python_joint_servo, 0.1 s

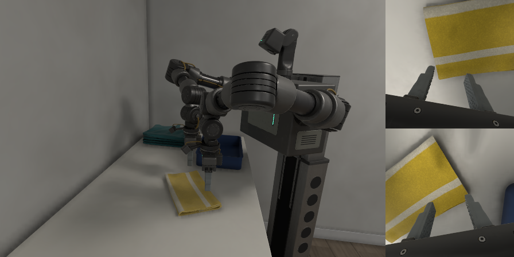R joints 107 10 -110 117 -67 8 37, 427 -73 92, -1 0 -100, -36 -93 0, 52. L joints 106 19 -110 122 -70 6 -10, 428 135 92, 0 0 -100, -37 -93 0, 52. Torso joints 675. Base. Camera 724 817 503, -31 -91 -27, -95 31 3
right.servo_j([1.870, 0.166, -1.920, 2.033, -1.176, 0.141, 0.644])
right.gripper.move(0.052)
left.servo_j([1.858, 0.333, -1.916, 2.130, -1.222, 0.102, -0.181])
left.gripper.move(0.052)
torso.move(0.675)
base.move(0.000, 0.000, 0.000)

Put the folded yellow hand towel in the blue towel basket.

right.servo_j([1.863, 0.161, -1.939, 1.992, -1.165, 0.136, 0.460])
left.servo_j([1.839, 0.336, -1.917, 2.081, -1.226, 0.097, -0.076])
